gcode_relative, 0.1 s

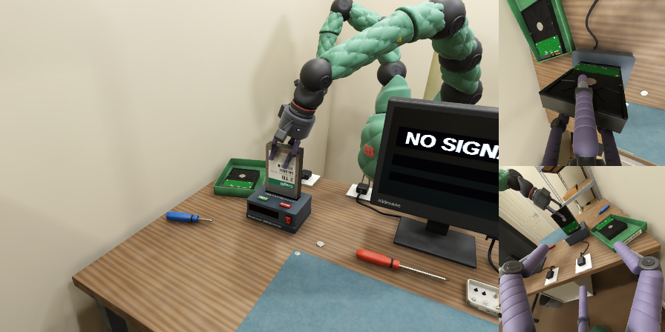R 482 -83 189, 63 75 -19, 76 -64 0, 102. L 687 284 183, 24 -24 -94, -93 23 -29, 39. Camera 951 1029 541, -20 -88 -44, -97 23 -1

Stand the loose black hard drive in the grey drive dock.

T2 G91 G1 X0.0 Y0.0 Z-3.9 A0.0 B0.0 C0.0 S29.3
